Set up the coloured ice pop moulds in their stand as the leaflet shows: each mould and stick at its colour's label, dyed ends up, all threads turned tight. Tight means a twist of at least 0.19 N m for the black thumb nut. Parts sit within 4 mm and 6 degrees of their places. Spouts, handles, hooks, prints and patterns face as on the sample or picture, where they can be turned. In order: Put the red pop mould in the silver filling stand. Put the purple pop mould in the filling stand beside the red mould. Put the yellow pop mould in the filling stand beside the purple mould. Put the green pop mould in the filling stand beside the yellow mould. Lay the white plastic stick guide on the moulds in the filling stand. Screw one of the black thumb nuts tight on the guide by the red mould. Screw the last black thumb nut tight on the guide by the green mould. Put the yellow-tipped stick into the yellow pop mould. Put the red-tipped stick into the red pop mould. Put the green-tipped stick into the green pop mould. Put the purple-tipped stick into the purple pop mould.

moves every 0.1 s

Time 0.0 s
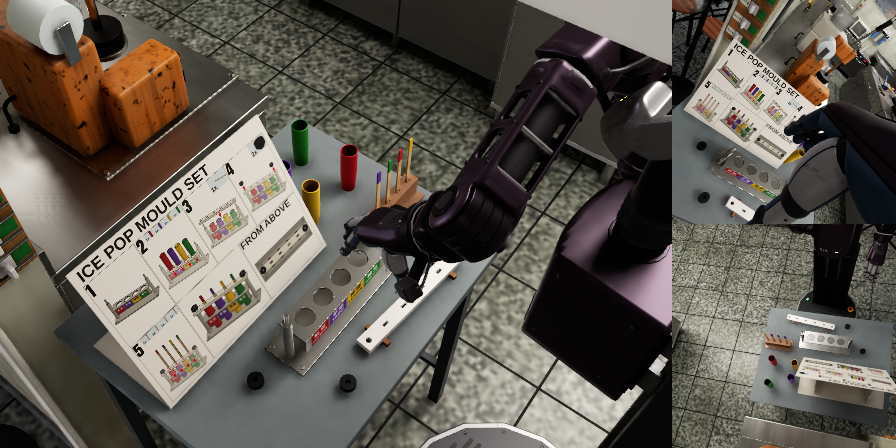C553 R512686372500600500428500570081t513490603i518589604m503590605r489590602l476588586e572622405

hold
B501496505
B502488518
B504476536
B507465552
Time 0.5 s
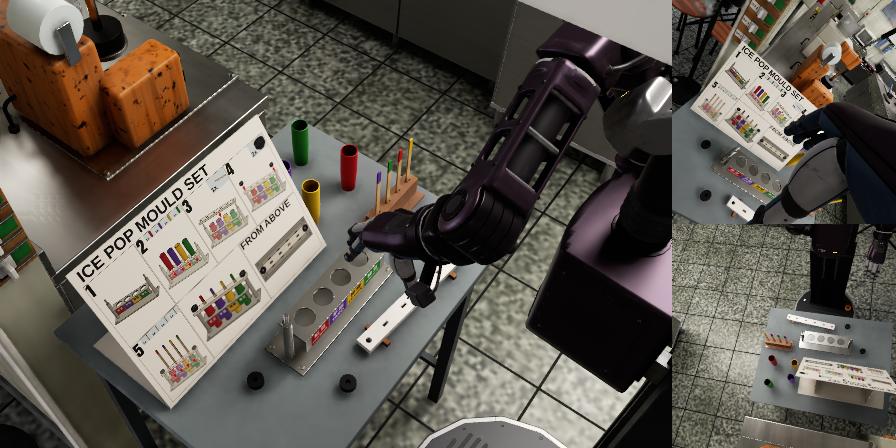C553 R514686371500600501423500564081t513490603i518589604m503590605r489590602l476588586e572622408

B509457563
B510456566
B509457565
B508462557
B506470545
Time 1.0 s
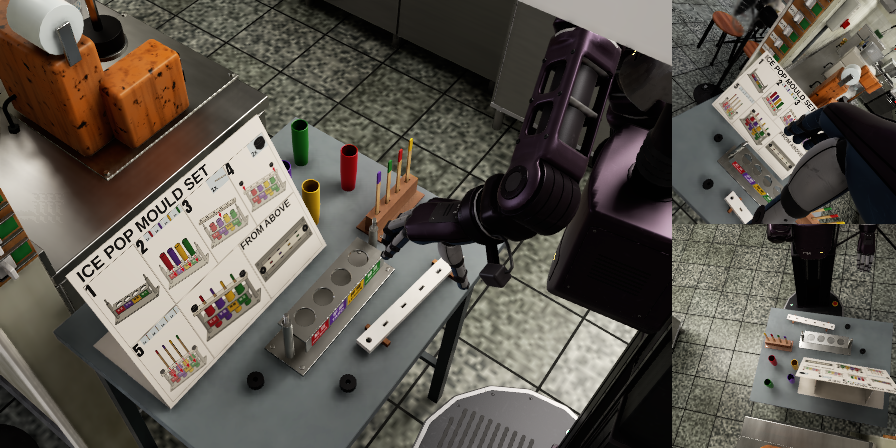C553 R526686374500600500412500547081t513490603i518589604m503590605r489590602l476588586e574622422

B504482528
hold
hold
hold
hold
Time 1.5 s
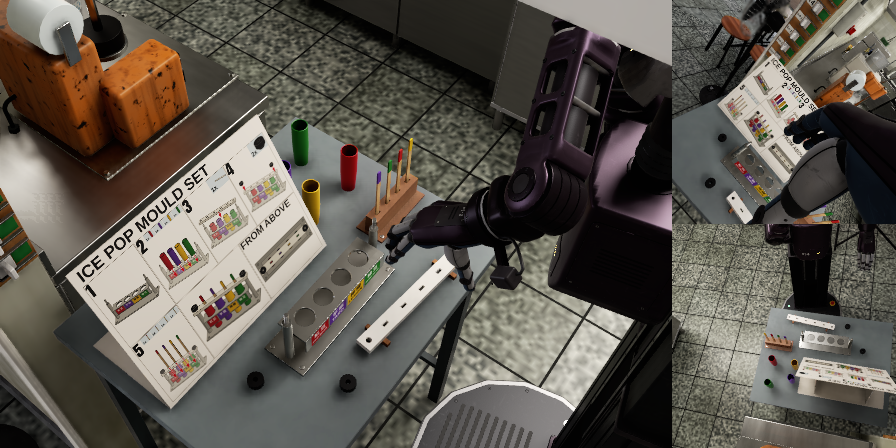C553 R527686373500600500410500543081t513490603i518589604m503590605r489590602l476588586e574622424

hold
hold
hold
hold
hold
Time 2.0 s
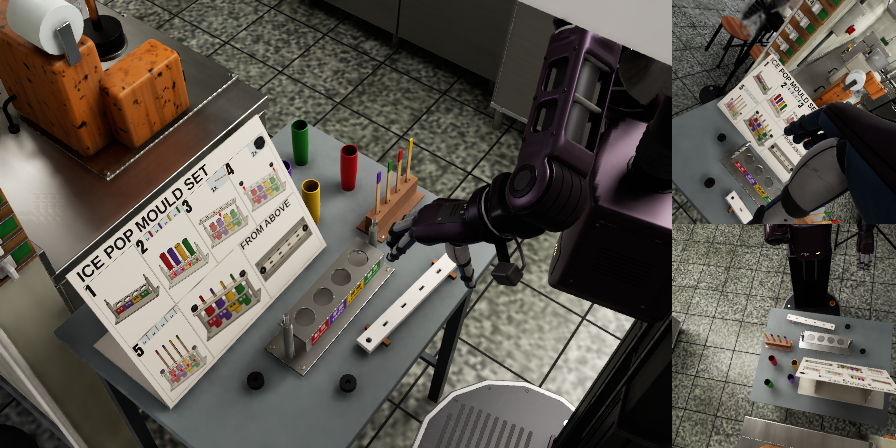C553 R528686374500600500410500543081t513490603i518589604m503590605r489590602l476588586e574622425

R500500500499501499500
R501500501494504498500
R502500502486509495500e497499515
R502500503476516491500e496499525
R503498504467523486500e493500536
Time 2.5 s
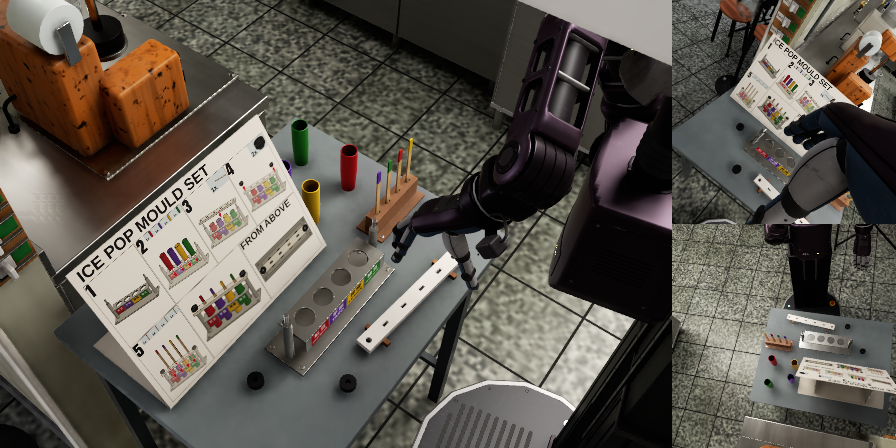C553 R529686373507597475419520555081t513490603i518589604m503590605r489590602l476588586e573622430

R502494505460531481500e492503545
R499488506454539475500e491508553
R493482510448548469500e492514561
R484476517445556462500e494520568
R474472528442563454500e497528572
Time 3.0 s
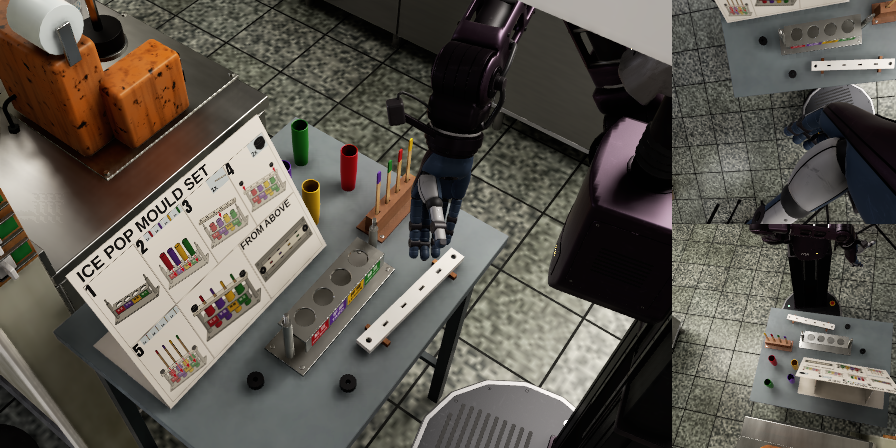C553 R525675377490538408497592538081t513490603i518589604m503590605r489590602l476588586e569627458

R463474543442566446500e502535573
R453482560440569437500e508543573
R448497578439569430500
R450516592438567425500
R459538603436565423500
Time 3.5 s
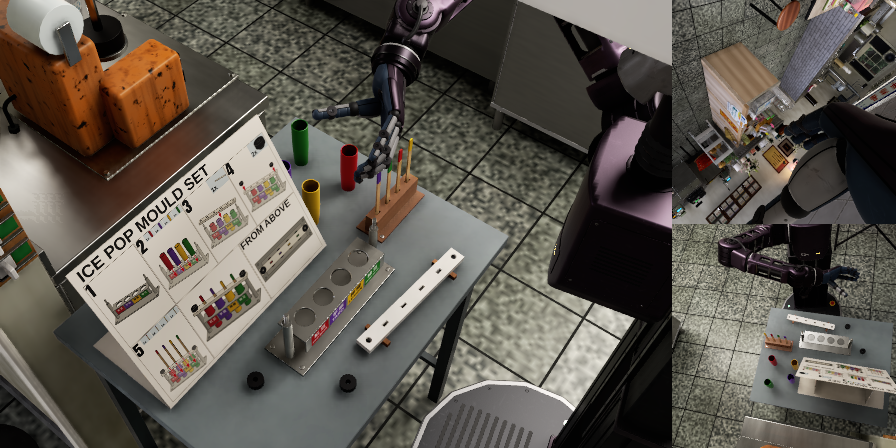C553 R498673416413519456547512413081t513490603i518589604m503590605r489590602l476588586e574649494

R474559604437561425500
R491576600438558427500
R509585589441554432500
R525587574446550439500
R537584559450546445500
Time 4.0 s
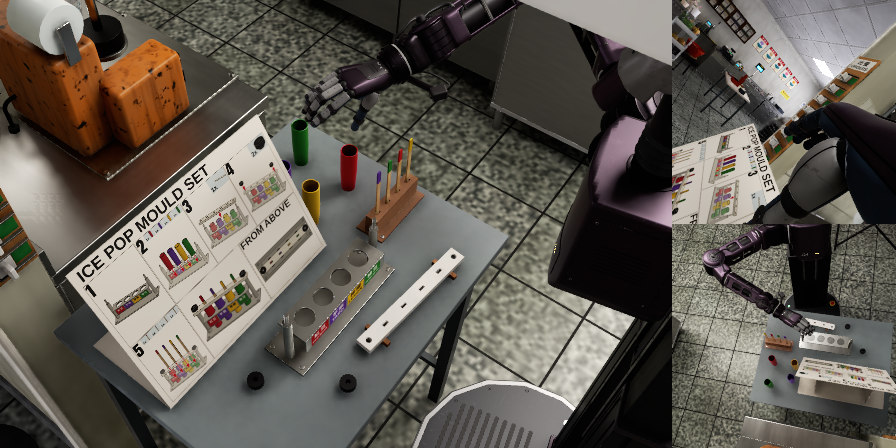C553 R501716463452583472424445465081t513490603i518589604m503590605r489590602l476588586e594674513

R543572542458540454500
R542559528466533462500
R536545518474526470500
R527531510482519478500
R516517504490510488500
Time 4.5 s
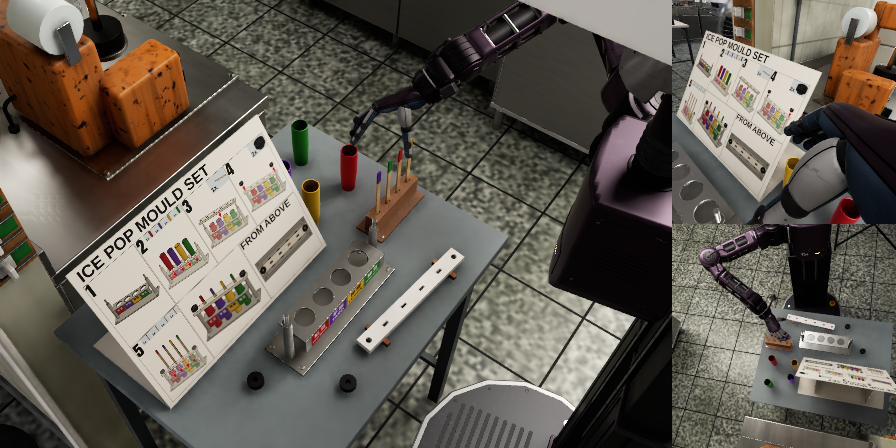C553 R520741474480581445404495527081t513490603i518589604m503590605r489590602l476588586e610686516

R506506500497504495500
R500501499500501499500
hold
hold
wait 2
R500499498
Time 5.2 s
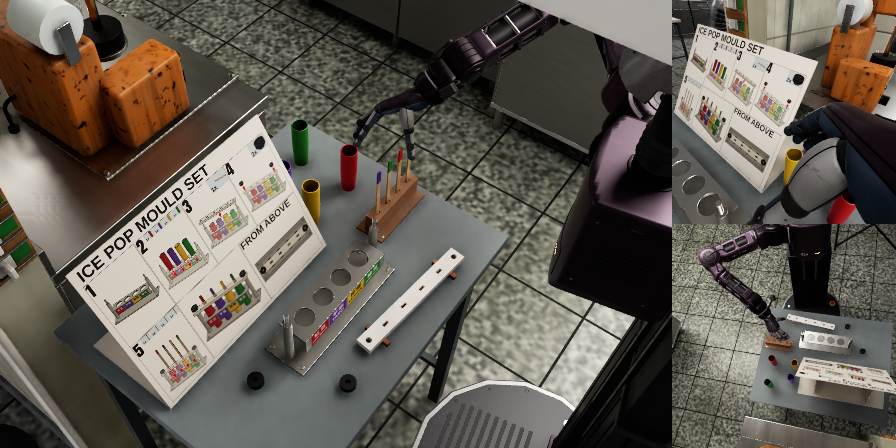C553 R521742475480581444404497529081t513490603i518589604m503590605r489590602l476588586e611686516

R500499497
hold
hold
R499501500t500501500i500499500m500499500r500499500l500499500
R497506509498503501500t500512501i500488501m500488500r500488500l500491504
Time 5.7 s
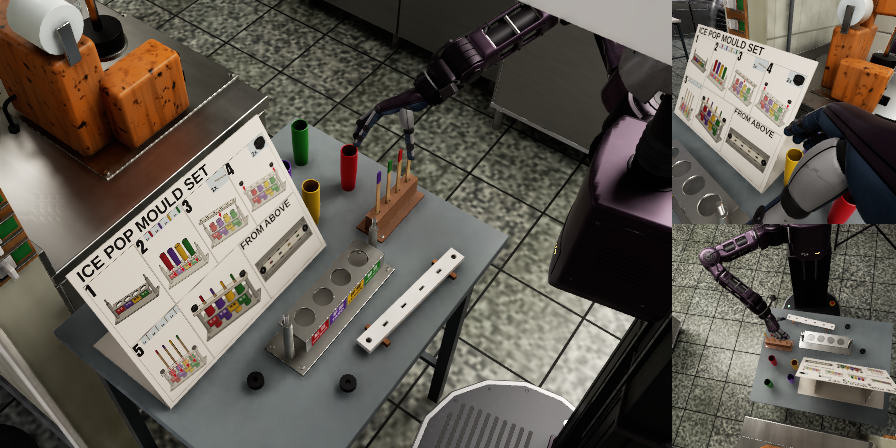C553 R521742475480581444404497529081t513490603i518588605m503589605r489589602l476587586e611686516

R495513520495507501500t500511501i500486501
R492519533492511502500t500514501i500487501m500488500r500489500
R489523542491514503500t500505500i500501500m500497500r500494500l501493503
R489522540492513503500t500514500i500494500m500496500r500494500l501494502e496510499
R491519533493511503500t500504500i500497500m500495500r500496500l500494502
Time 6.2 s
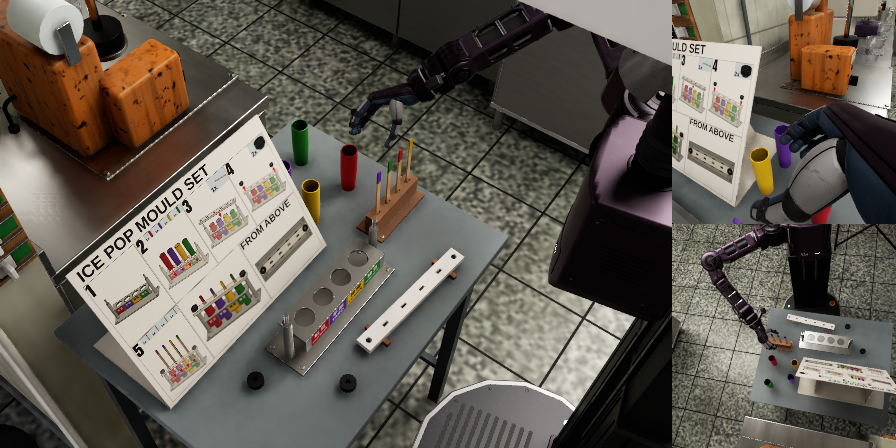C553 R516751492466571439412499547054t513508605i518574606m503576605r490574602l477575591e610690516

R492517529494511503500i500497500r500496500
R492521528494511503500t500504500i500499500m500498500l500499500
R492527528493511504500t501521496i500490499m500495499
R493531527493510504500t500501500i500501500m500499500e481513497
R495527519495507503500t500494500i500501500m500499500e490521496
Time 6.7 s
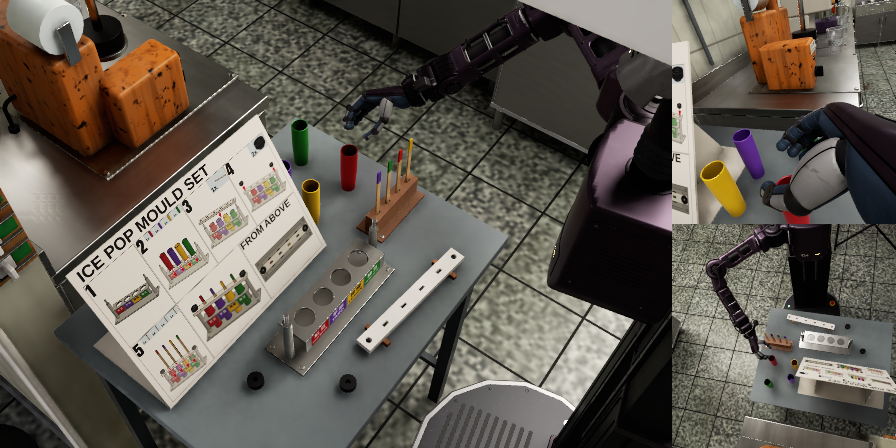C553 R511763506450562439422500563038t513518604i518569606m503570605r490571602l477573592e603695515

R499525511497506502500i500504500e535584482
R501515504e537575483
Re537568484
R500508501499502501500e536568484
Re536567484
Re535567484
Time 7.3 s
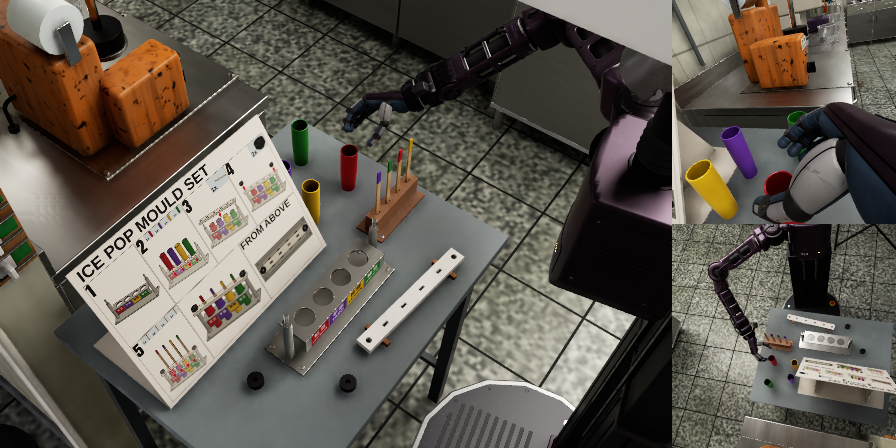C553 R511767508449561440424500565050t513509604i518571605m503571605r490571602l477573592e603700515

Re535567484
Re535567484
hold
hold
R495512499
R490515496500501500500
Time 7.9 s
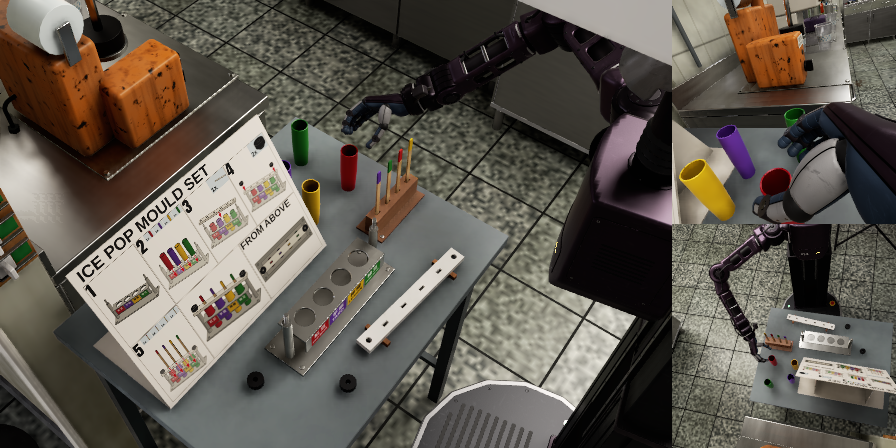C553 R510770508447560440425500566050t513509604i518571605m503571605r490571602l477573592e602703514

R489522496
R492525497t500506500i500495500m500495500r500495500l500494500
R496523498
R499518498i500495500m500495500r500495500l500495500
R500509499t500504500i500495500m500495500r500495500l500495500
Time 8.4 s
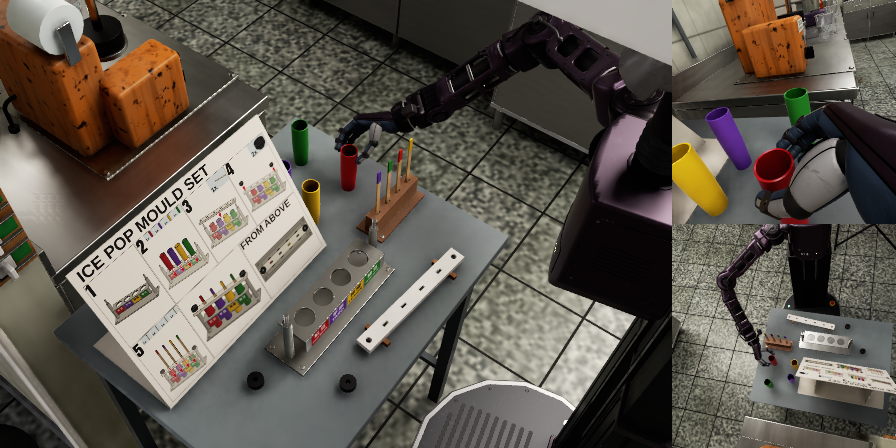C553 R507781507447560440425500566040t513514604i518566605m503566605r490567602l477567592e595710511

R501503499t500504500i500495500m500495500r500495500l500495500
Ri500495500m500495500r500495500l500495500
Rt500504500i500495500m500495500r500495500l500495500
Rt500499500i500494500m500495500r500495500l500495500
Rt500502500i500499500m500500499r500495500l500496500
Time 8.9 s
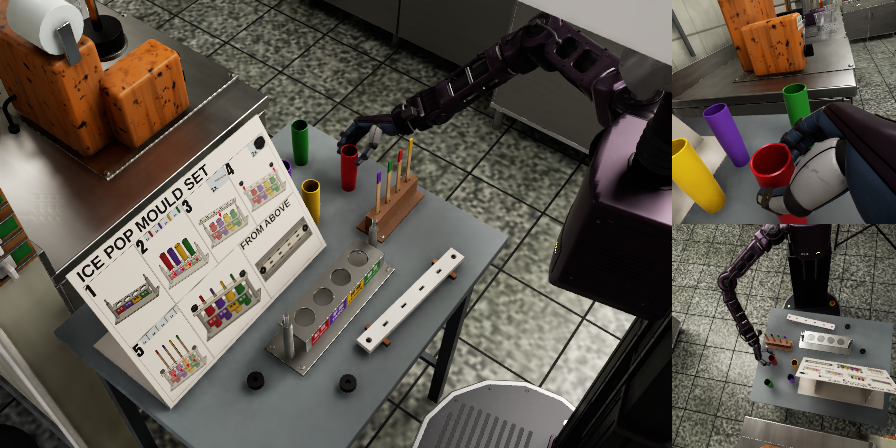C553 R507782507447560440425500567032t513516605i518560606m503560606r490559602l477560592e594711511

Rt500508498i500498499m500500499
Rt501512498i500498499
Ri500496499m500499500e506506499
Ri500494499m500496500r500499500l500499500
Rt500507499e509509499
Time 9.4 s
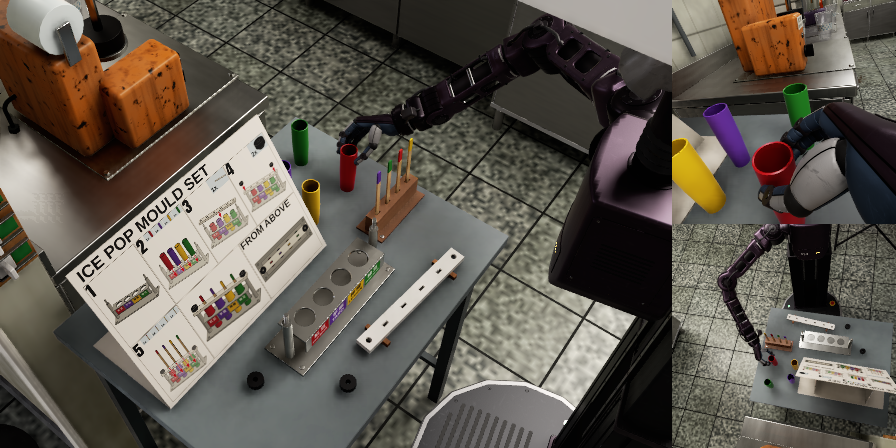C553 R507782507447560440425500567031t513518604i518561605m503561605r490556602l477557592e596712511

R500495498r500499500
R500486497t500508499m500496499
R499476491
R498471479
R497469466500498500500e529520495
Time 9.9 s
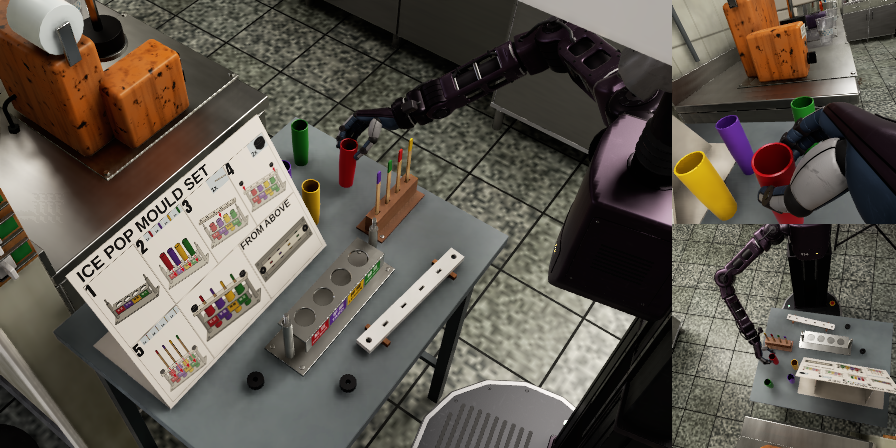C553 R506774504447560440426500567030t513517605i518560605m503560606r490555602l477557592e603713512

R497470458e525529490
R494470455500498501500e515528488
R492473453e504524488
R490476451500498501500
R489479451
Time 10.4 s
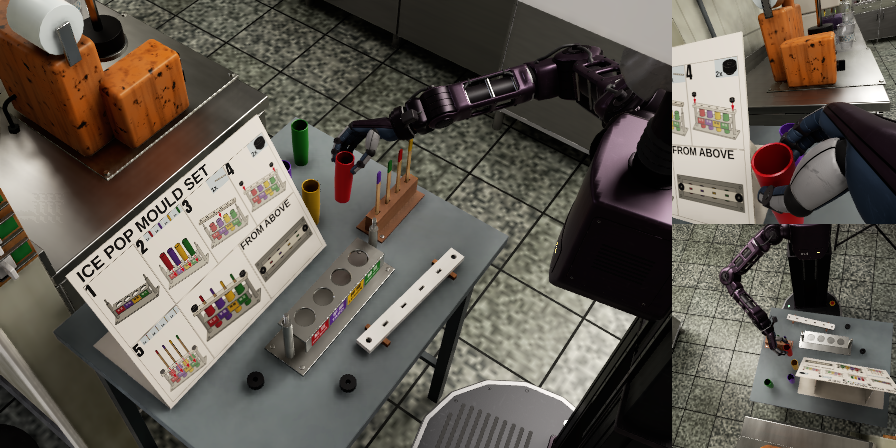C553 R503761481449560439423500564030t513517605i518560605m503560605r490555602l477557592e609726506

R488482450500498501500
R488484448500498500500
R487486447500498500500
R487489448500498500500
R486492447499498500500e470519478
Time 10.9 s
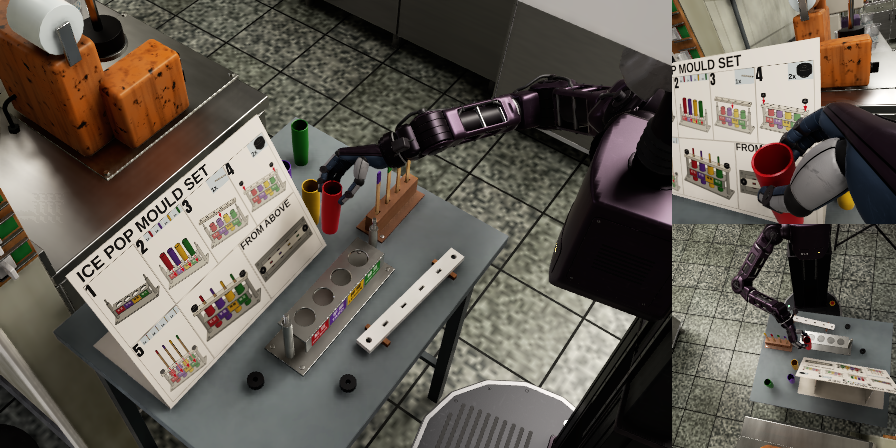C553 R497753456450560437421500562030t513517605i518560605m503560605r490555602l477557592e598738497

R485496447500497500500e468518475
R485499447e469518471
R485503448500498500500e472518467
R486507448500498500500e474516465
R486512451500498500500e478515465
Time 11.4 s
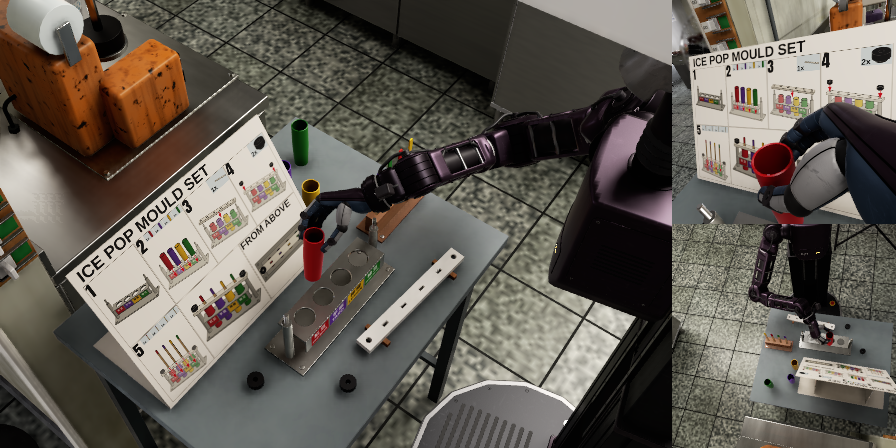C553 R490753429453560435419500559030t513517605i518560605m503560605r490555602l477557592e583747481

R488515456e483513467
R491515468
R495512479
R498507490
Rt502509498i499495499
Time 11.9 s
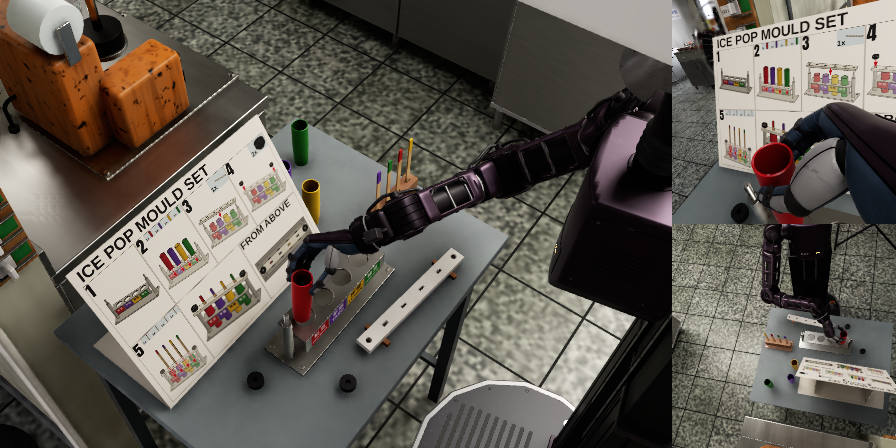C553 R486760415454560435419500558030t513517605i518560605m503560605r490555602l477557592e578751469

hold
hold
hold
hold
Rt499508499
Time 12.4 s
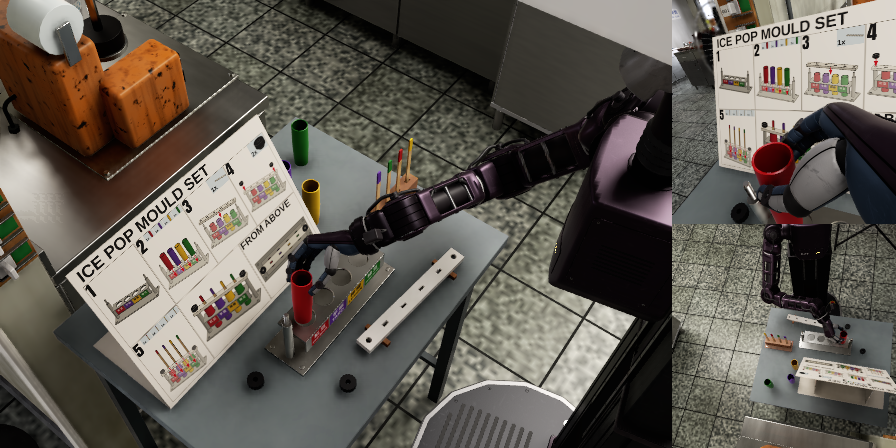C553 R486760415454560435419500558030t514518604i517561605m503560605r490555602l477557592e578751469

R500500500
hold
hold
hold
R501504498503500499500
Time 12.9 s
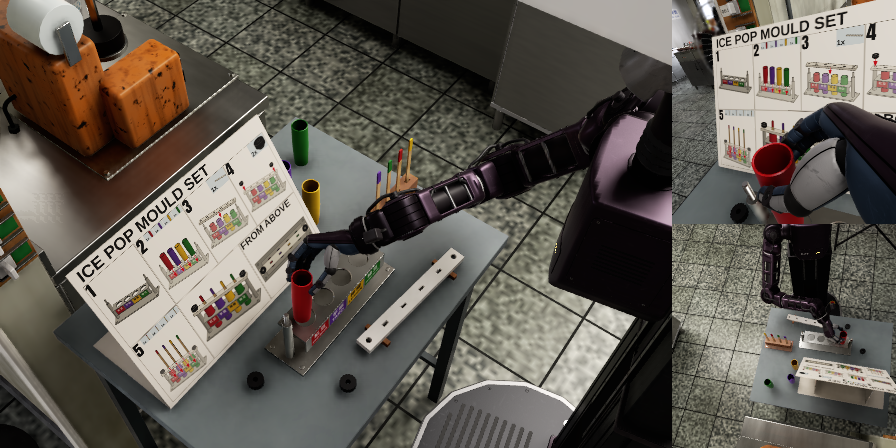C553 R486760415454560435419500558030t513517605i517560605m503560605r490555602l477557592e578751470

R502508497505500498500
R502515497505500498500
R502521498
R501526498
R500528499
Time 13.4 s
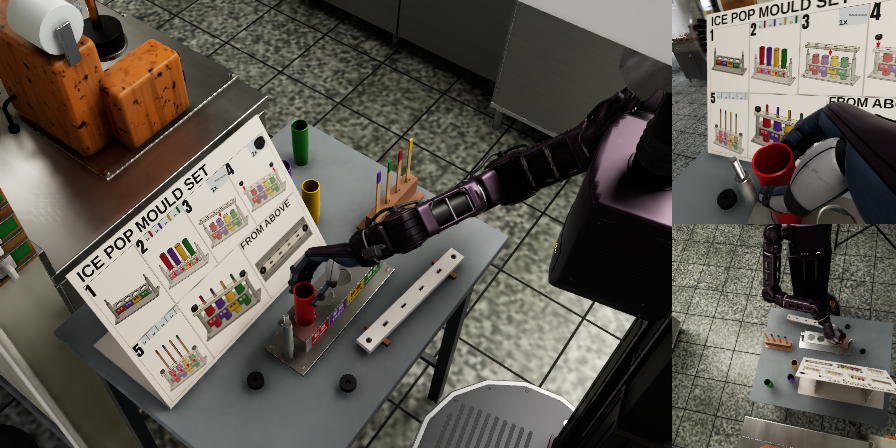C553 R486770415455564438419499558030t513517605i517560605m503560605r490555602l477557592e580753467

R500527499
R500524499e505504497
R500519499
R500514500
R501508499
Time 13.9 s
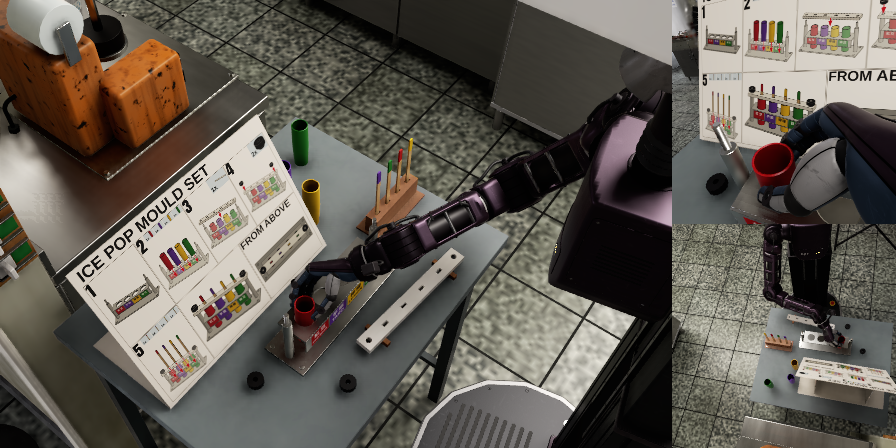C553 R486780415455564438419498558030t513517605i517560605m503560605r490555602l478556591e582755465

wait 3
Rt500504499i500497499m500498499
Rt499500500i500499500m500499500l499500500
Rt500498500i500502500m500502500r500502500l500502500
Rt500496500i500505500m500505500r500505500l500505500
Rt500493500i500509500m500509500r500514500l499511500
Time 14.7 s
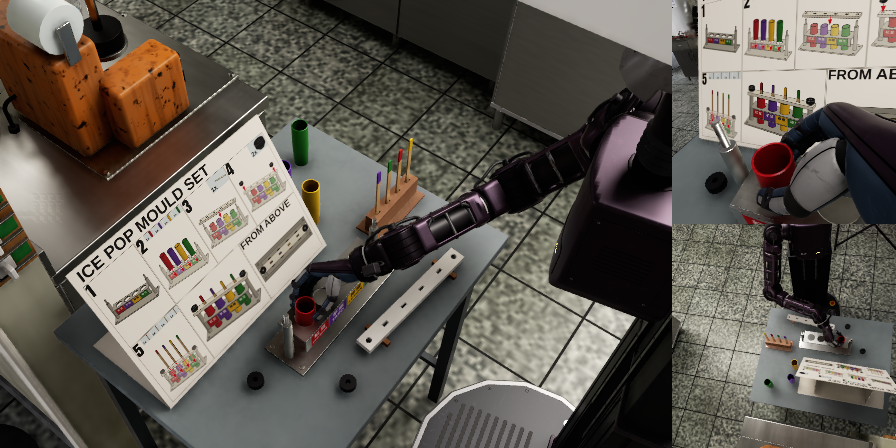C553 R486780415455564438419498558035t513515605i517562605m503562605r490557602l480558591e582756465

Ri500507500r500512500l499511500
Rt500496500i500504500m500504500r500508500l498511500
Rt500499500r500506500l497508499
Rl498505500
Rl499500500
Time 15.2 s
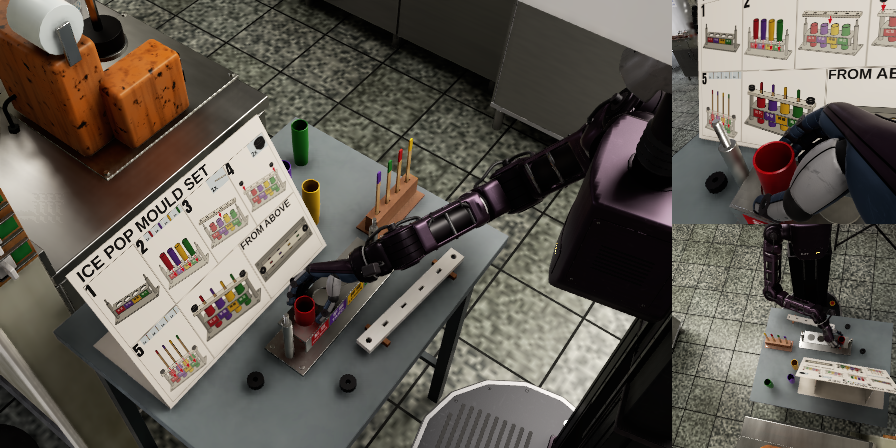C553 R486780415455564438419499558047t512509605i517569605m503569605r490569602l478573591e582756465

Rl500498501
Rr499500500
Rr500499500l500498500
R500498499r500498500
R500489499l499498500
R500478501t500499500i500502500m500502500r500501500l499501500
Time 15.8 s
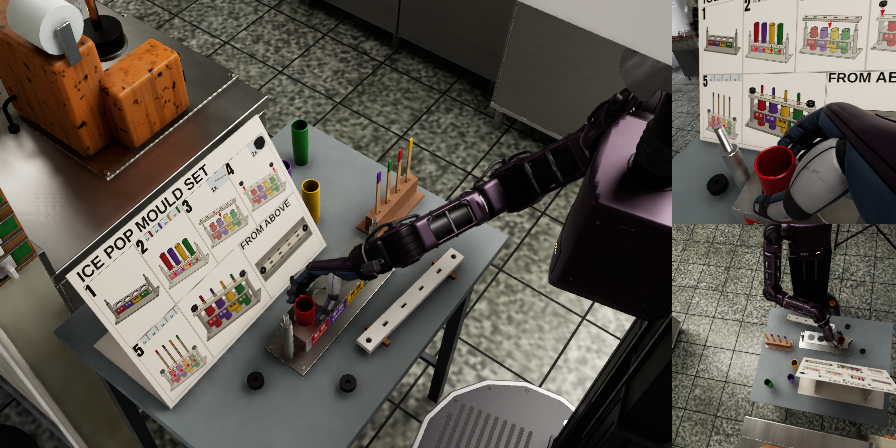C553 R486778415455564438419499558047t512510605i517569605m503569605r490569602l477571592e582755465

R501467511l500502500
R502462522501501500500e496486526
R505466536501501499500t500499500e501482534
R507473546501502499500e508480538
R507479552501502499500e514479540
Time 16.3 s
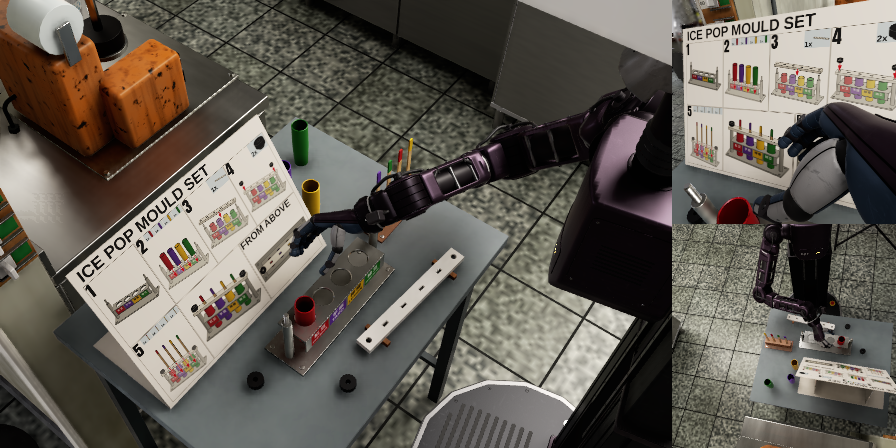C553 R488762431454566440420499560050t512508605i517571605m503571605r490571602l477573591e582748478

R507483553501502499500e516477538
R506486554e518476536
R505489554501502499500e518476533
R503491556
R501494556501502499500
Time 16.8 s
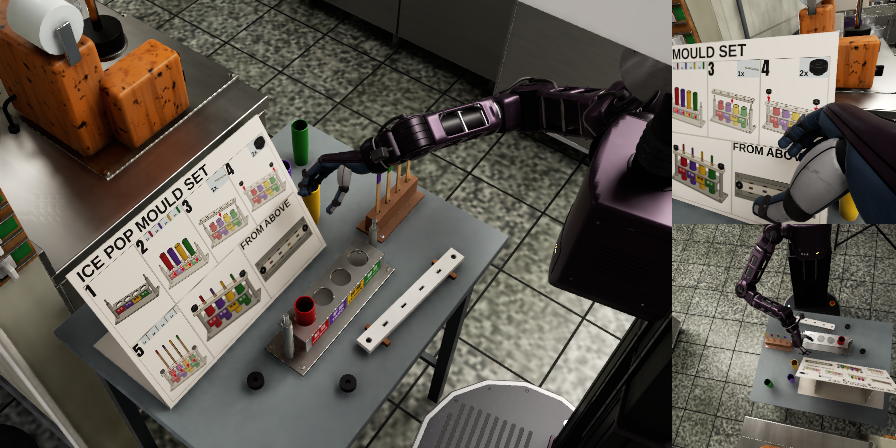C553 R491756460453567442422499562050t512508605i517571605m503571605r490571602l477573591e591736496

R497498555501502499500
R494502555501502499500
R488507553501502499500
R483512551501503499500
R478519545501503499500
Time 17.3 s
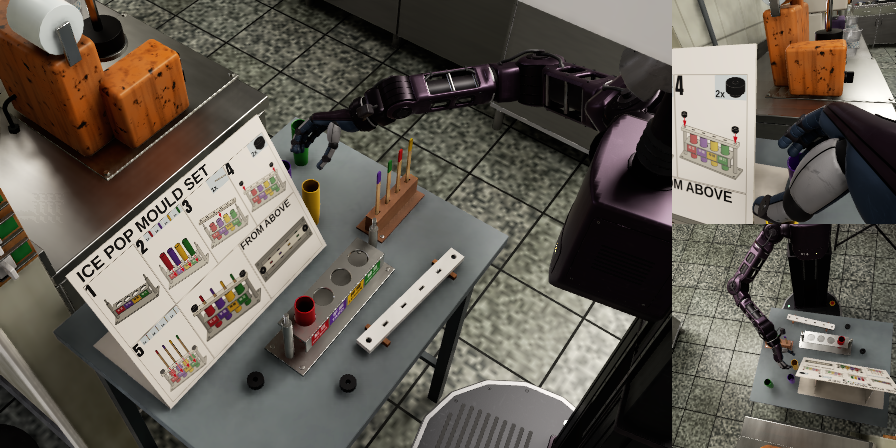C553 R485759488452568445424500565050t512508605i517571605m503571605r490571602l477573591e592727503

R475524536501502499500e474492495
R478524524e474495493
R485520513
R493512504501501500500
hold
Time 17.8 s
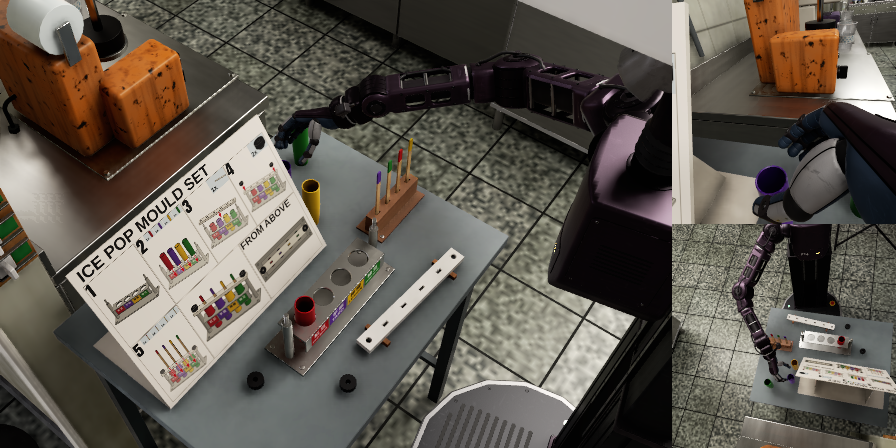C553 R477769497452569446425500566050t512508605i517571605m503571605r490571602l477573591e582725500

R500501498
R500500498
hold
R497503497
R492508495
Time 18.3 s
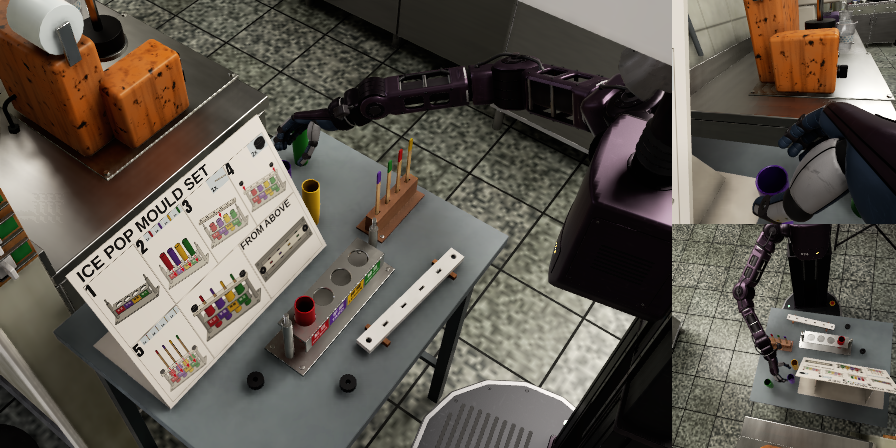C553 R476770497452569446425500566050t512508605i517571605m503571605r490571602l477573591e581726500

R489515495
R490520496
R495521497t500505500i500495500m500495500r500495500l500494500
R499518498
R500512499i500495500m500495500r500495500l500494500
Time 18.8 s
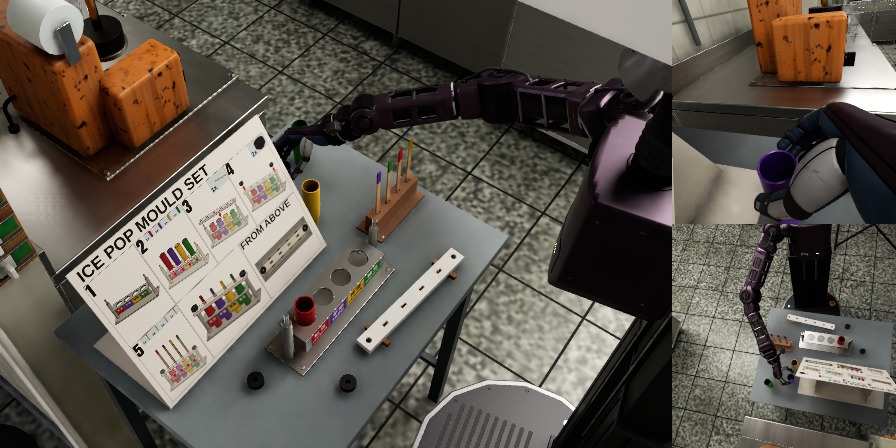C553 R473779496452569446425500566042t512512605i517567605m503567605r490567602l477567592e575729494

R500505499t500504500i500495500m500495500r500495500l500495500
Rt500504500i500495500m500495500r500495500l500494500
Rt500504500i500495500m500495500r500495500l500495500
Rt500504500i500495500m500495500r500494500l500495500
Rt500505500i500495500m500494500r500494500l500495500
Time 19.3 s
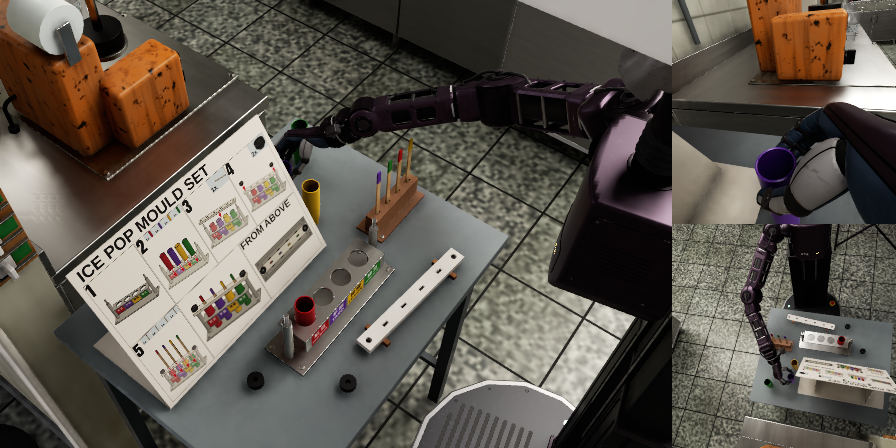C553 R473780496452569446425500566032t513516605i517560605m503560606r490559602l477560592e574730493

Rt500501500i500499500m500499500r500494500
Rt500506499i500498499m500499499
Rt501511498i500497499m500499499
Ri500496499m500498499
R501499498i500494499m500496499r500499500l499498500
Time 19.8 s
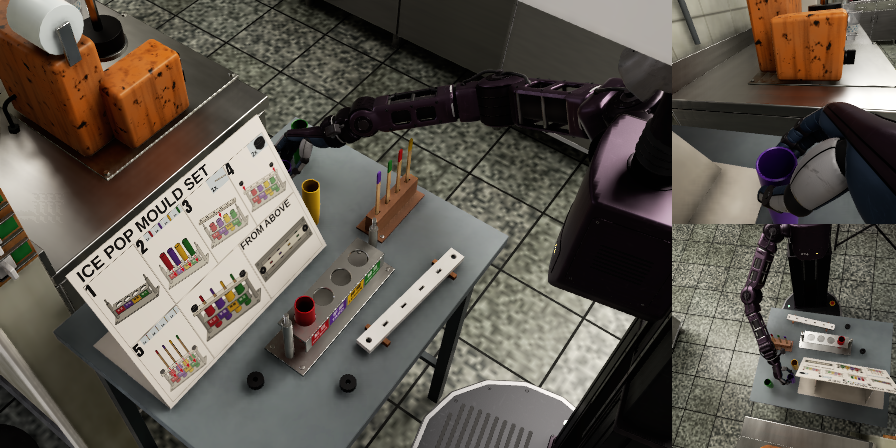C553 R473780496452569446425500567030t513518605i517560605m503561605r490555602l477557592e574730493

hold
Rt500509498m501495499
hold
hold
R501488499
